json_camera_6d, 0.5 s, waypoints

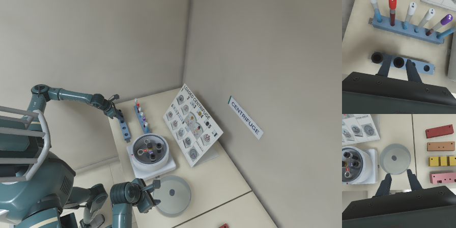R -67 327 778, 40 39 83, 52 65 -56, 43. L -328 14 1274, 43 44 79, 40 69 -60, 39. Base. Camera 1050, 3 -67 -75
{"right": {"position": [-0.067, 0.327, 0.778], "rotation": [0.758, -0.650, -0.055, 0.518, 0.651, -0.555], "gripper": 0.043}, "left": {"position": [-0.328, 0.014, 1.274], "rotation": [0.812, -0.572, -0.116, 0.400, 0.689, -0.604], "gripper": 0.039}, "base": [0.000, 0.000, 0.000]}

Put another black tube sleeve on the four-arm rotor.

{"right": {"position": [-0.067, 0.327, 0.778], "rotation": [0.758, -0.650, -0.055, 0.517, 0.651, -0.555], "gripper": 0.043}, "left": {"position": [-0.327, 0.014, 1.273], "rotation": [0.812, -0.572, -0.115, 0.400, 0.689, -0.604], "gripper": 0.002}, "base": [0.000, 0.000, 0.000]}
